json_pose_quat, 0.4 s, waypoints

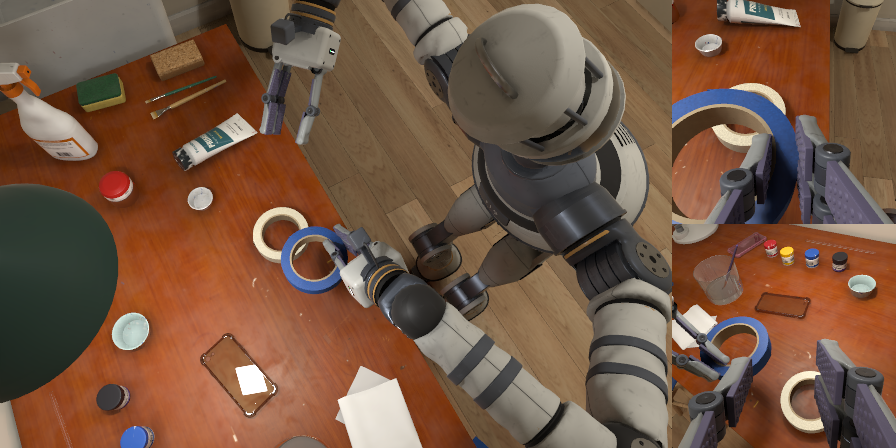R 397 -205 292, 58 54 -61, 57 -80 -16, 43. L 398 -45 159, 9 -76 -64, -99 -13 1, 16. Camera 517 186 887, -17 -34 -93, -88 48 -1
{"right": {"position": [0.397, -0.205, 0.292], "rotation": [0.203, -0.864, -0.238, -0.394], "gripper": 0.043}, "left": {"position": [0.398, -0.045, 0.159], "rotation": [0.283, 0.682, -0.596, 0.315], "gripper": 0.016}}

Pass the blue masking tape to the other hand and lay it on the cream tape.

{"right": {"position": [0.461, -0.173, 0.286], "rotation": [0.147, -0.863, -0.298, -0.381], "gripper": 0.044}, "left": {"position": [0.417, -0.103, 0.219], "rotation": [0.274, 0.693, -0.582, 0.325], "gripper": 0.000}}
